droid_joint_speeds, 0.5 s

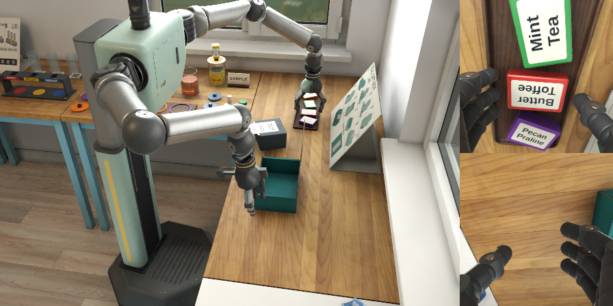R joints 103 51 -113 116 -70 -5 55, 503 -246 955, 15 3 -99, -14 99 1, 54, tips 0 -36 145, 23 34 147, 0 35 147, -23 35 147. L joints 92 59 -124 66 -59 18 -72, 530 542 839, 0 -8 -100, 99 14 -1, 82, tips 0 51 145, 23 -49 147, 0 -49 147, -23 -49 147. Torso joints 776. Base. Camera 795 -1232 1913, -28 75 -60, 95 32 -3

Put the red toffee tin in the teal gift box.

[0.00, 0.00, 0.00, 0.00, 0.00, 0.00, 0.00, 0.58, 0.000, 0.000, 0.000, 0.000, 0.000, 0.000, 0.000, 0.000, 0.000, 0.000, 0.000, 0.000, -0.04, -0.02, 0.00, -0.04, 0.03, 0.02, 0.01, 0.38, 0.000, -0.005, 0.000, 0.000, 0.006, 0.000, 0.000, 0.005, 0.000, 0.000, 0.005, 0.000, 0.000, 0.000, 0.000, 0.000]
